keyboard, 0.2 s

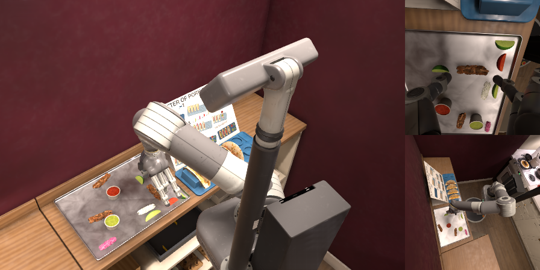R -135 1134 966, 1 100 0, 67 0 -74, 94, tips 0 -60 176, 30 125 157, 0 57 178, -30 124 157. Base. Camera 2083, 4 67 75, 100 -5 0

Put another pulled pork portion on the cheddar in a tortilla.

> f11 s1 z2
